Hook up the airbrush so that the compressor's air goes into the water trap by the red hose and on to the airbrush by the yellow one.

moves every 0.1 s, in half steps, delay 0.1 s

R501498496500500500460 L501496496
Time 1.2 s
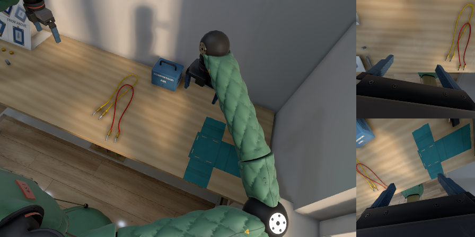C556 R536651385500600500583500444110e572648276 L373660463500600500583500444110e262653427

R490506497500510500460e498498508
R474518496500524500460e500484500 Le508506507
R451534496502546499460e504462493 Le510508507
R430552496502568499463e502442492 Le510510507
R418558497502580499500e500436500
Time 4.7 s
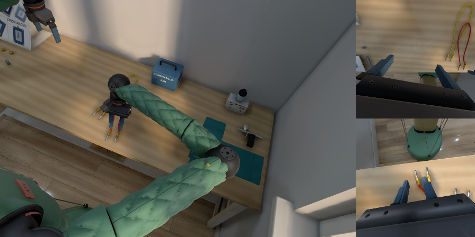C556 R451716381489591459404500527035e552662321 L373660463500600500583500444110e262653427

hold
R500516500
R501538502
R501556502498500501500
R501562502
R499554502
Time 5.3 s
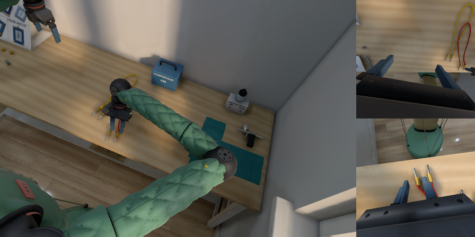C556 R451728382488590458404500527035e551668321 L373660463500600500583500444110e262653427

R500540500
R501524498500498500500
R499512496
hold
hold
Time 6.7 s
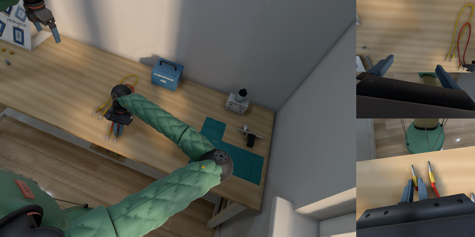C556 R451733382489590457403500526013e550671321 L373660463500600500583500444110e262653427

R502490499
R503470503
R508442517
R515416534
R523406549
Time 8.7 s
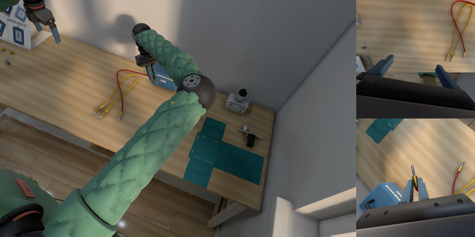C556 R492697444534588466429500430013e525613350 L373660463500600500583500444110e263653427

R532516497500412500500
R526518497500410500500
R517524499500410500500e538516470
R511528499500412500500
R501534496500410500500
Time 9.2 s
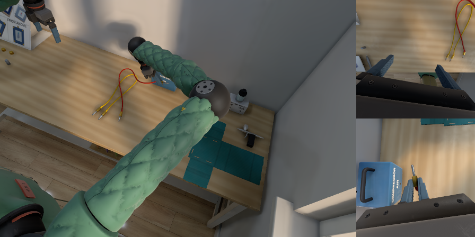C556 R499704444548587505512500401013e536612340 L373660463500600500583500444110e262653427

R490534497502412501500
R480540496502414501500
R473546494500412500500
R470552495500416500500e526530476
R472556502499422502500
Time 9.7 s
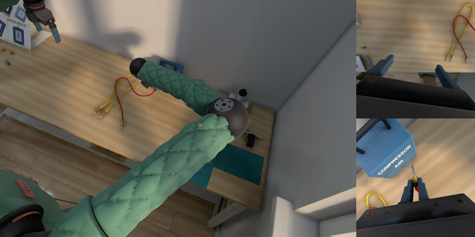C556 R494716444530587539579499439013e546616329 L373660463500600500583500444110e262653427

R483556509499442502500
R495546515501470502500
R504530516501490502500
R503518509
R501506502
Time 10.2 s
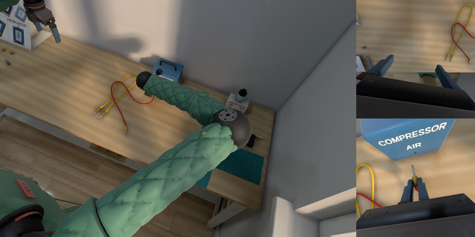C556 R492727448517587545593500464013e548623328 L373661463500600500583500444110e262653427

L499496496
hold
hold
hold
hold
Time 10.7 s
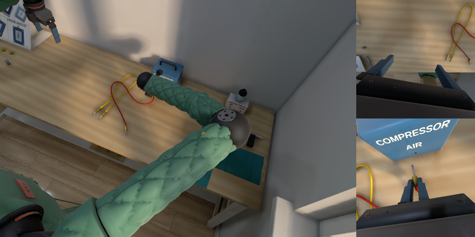C556 R492728448517587545593500464013e548624329 L373661463500600500583500444110e262653427

hold
hold
hold
hold
hold
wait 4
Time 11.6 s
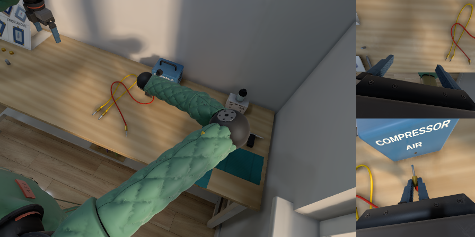C556 R492728448517587545593500464013e548624329 L373661463500600500583500444110e262653427

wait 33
R503496497
R507496498
R513498500
R516498501
R518498501
R514498502
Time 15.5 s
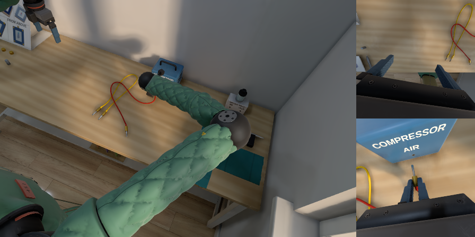C556 R496728449517587545593500464013e548624328 L373661463500600500583500444110e262653427

R510498503
R508498507
R507496511
R505496510
R505496510
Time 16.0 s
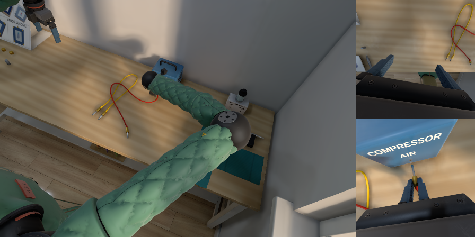C556 R498728451517587545593500464013e548625328 L373661463500600500583500444110e262653427

R505498512
R507496512
R505496512
R503496509
R505498506501500498500
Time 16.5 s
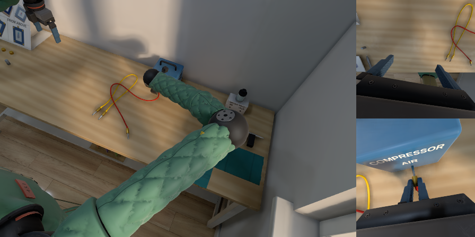C556 R499728455517587545593500464013e547625330 L373661463500600500583500444110e262653427

hold
hold
hold
hold
hold
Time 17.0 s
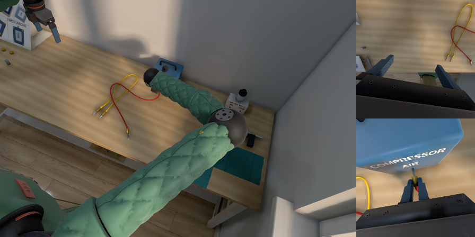C556 R499728456518587546593500464013e547625330 L373661463500600500583500444110e262653427

R503496505
R506496514
R509496519
R510498522
R511496520
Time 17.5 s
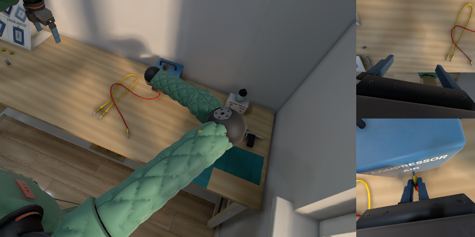C556 R500728459517588545593500464013e545626332 L373660462500600500583500444110e262653427

R512498524
R509498517
hold
hold
R502496499e493504508
R500496494e493502508
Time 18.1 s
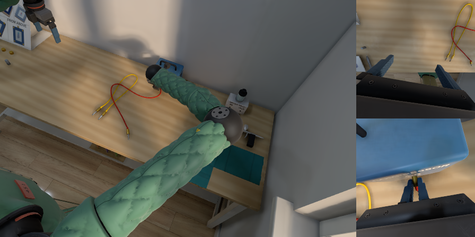C556 R501728461517588545593500464013e544626333 L373661463500600500583500444110e262653427

R498496491
hold
hold
R498496493
R498496493500500500522
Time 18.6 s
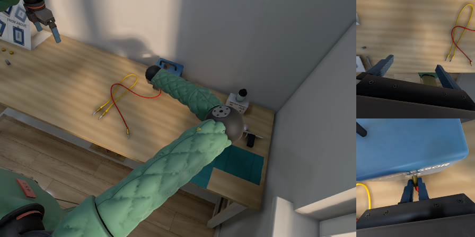C556 R501728461518587546593500464013e545625333 L373661463500600500583500444110e262653427

hold
hold
hold
R501494496
R498480491
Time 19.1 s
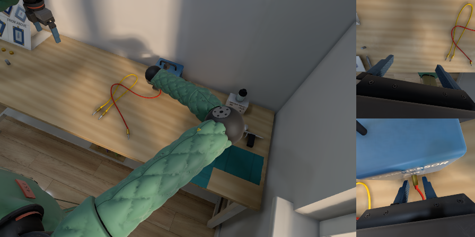C556 R501728460518587546593500464035e545625332 L373660462500600500583500444110e262653427

R494460484500504500500
R487446467499518502500
R481442451498534501500
R477454443498548501500
R474468438498558501500
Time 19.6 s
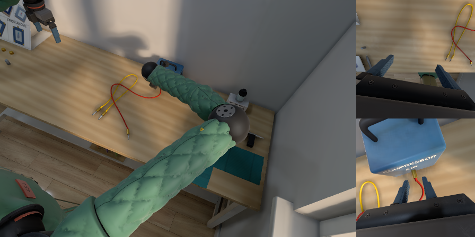C556 R497716451527588540583500444035e545617330 L373660462500600500583500444110e262653427

R474476438498562501500e476484526
R474476438498562501500e473484528
R473478436498564501500
R473482436498562501500
R471484435499564502500
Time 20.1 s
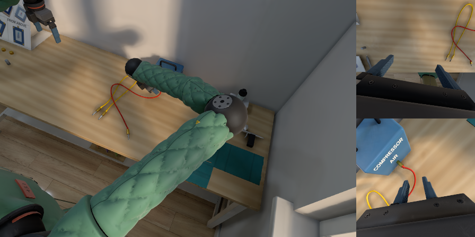C556 R490710435542589519540500408035e541612333 L373661463500600500583500444110e262653427

R471490435499564502500
R469496435497564503500
R468498438499562504500e486514521
R467502436499562502500
R467506436499562502500
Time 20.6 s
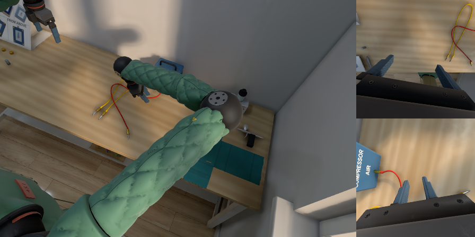C556 R482709418543590493483501402035e539613336 L373661463500600500583500444110e262653427

R467510436499562504500
R468510438501564504500
R468510440501562502500
R464510437499562502500e506524500
R462510437501562502500e504522499
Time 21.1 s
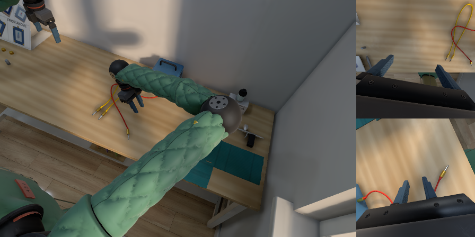C556 R473712404532591474436500423035e541619335 L373661463500600500583500444110e262653427

R463510441501562502500
R465510442501560502500
R468510447502556501500
R475506459502544501500
R483504472501530502500
